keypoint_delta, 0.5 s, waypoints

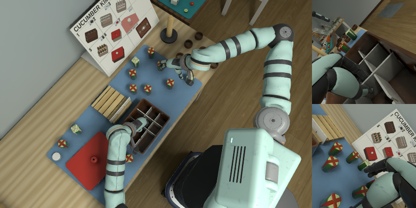R 76 941 453, 0 100 0, -89 0 46, 81, tips 13 -10 103, 18 89 104, 3 89 105. L -47 1053 241, 7 100 5, -63 9 -77, 0, tips 12 -34 104, 18 -45 105, 3 -45 105. Base. Camera 1105, 1 95 31, 100 -1 0

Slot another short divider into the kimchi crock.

R500500500481500509518500490t500500500i496500500m502448460 L500501500t500491497i499505498m501504498 B500500500
